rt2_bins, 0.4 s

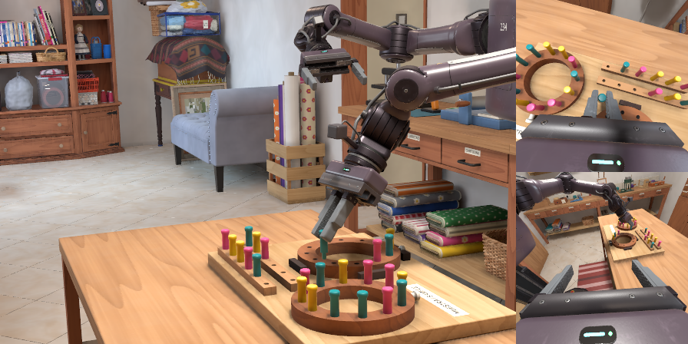R 458 -78 1149, -20 89 -40, 98 19 -5, 110. L 569 495 951, 55 30 -78, 48 -88 0, 14. Camera 732 1786 1303, -4 -98 -19, -100 5 -3

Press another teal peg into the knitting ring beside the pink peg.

0 128 128 128 128 128 128 0 88 112 122 128 128 129 255
